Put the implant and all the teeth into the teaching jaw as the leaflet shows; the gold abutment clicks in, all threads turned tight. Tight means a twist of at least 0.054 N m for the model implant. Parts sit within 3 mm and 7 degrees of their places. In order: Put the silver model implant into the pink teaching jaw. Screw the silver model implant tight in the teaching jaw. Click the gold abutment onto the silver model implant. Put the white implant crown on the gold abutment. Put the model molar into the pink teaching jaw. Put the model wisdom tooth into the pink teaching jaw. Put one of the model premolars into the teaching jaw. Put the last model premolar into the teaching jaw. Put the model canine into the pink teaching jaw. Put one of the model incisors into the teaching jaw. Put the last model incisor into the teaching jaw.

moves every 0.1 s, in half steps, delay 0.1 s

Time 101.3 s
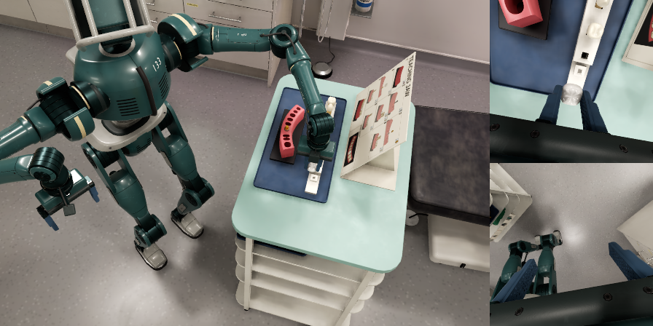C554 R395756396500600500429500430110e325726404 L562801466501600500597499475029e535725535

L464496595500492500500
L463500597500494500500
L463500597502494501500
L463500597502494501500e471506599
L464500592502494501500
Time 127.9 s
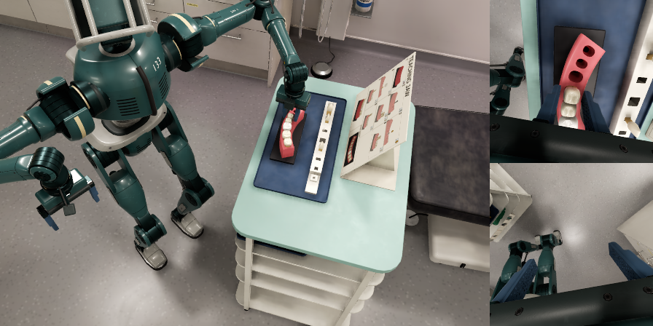C554 R395756396500600500429500430110e325726404 L547806525499600500592501460037e518734592

L523450509498498499500
L556464524500494500500
L582482533500492500500
L595494536500490500500
L595498539500490500500
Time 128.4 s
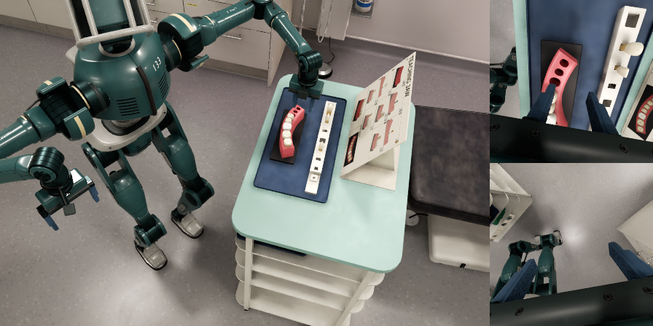C554 R395756396500600500429500430110e325726404 L560798531500600500594500465048e517734592

L595496539501490498500
L588502535501490498500
Re502500501 L582512533501492498500e527484462
L562526523501494498500
L535536511
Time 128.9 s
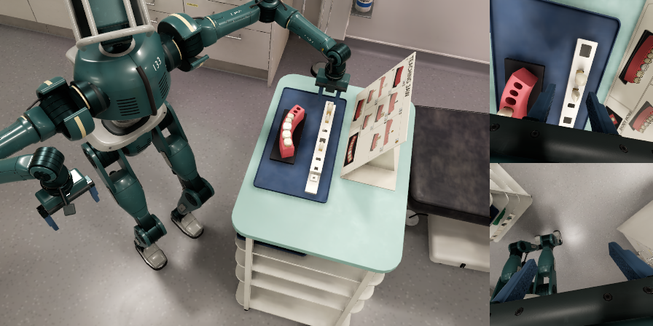C554 R395756396500600500429500430110e325726404 L583799540499600500596501473048e523731584

L509536505
L502518501
L500504500
hold
hold
L500512500499500502488
